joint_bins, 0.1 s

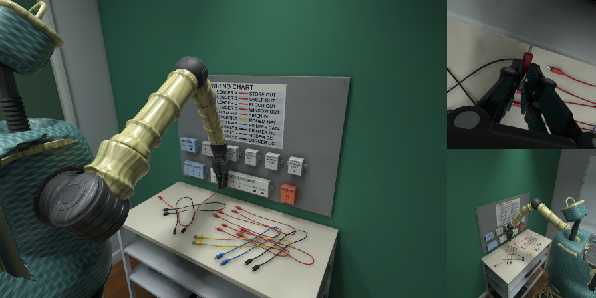R joints 125 -5 11 89 -14 -31 21, 837 -70 126, 10 0 -99, 1 -100 0, 11. Torso joints 709. Camera -180 -747 766, 79 52 -34, 54 -84 -2

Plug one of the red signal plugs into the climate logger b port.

128 128 128 128 128 128 128 0 128
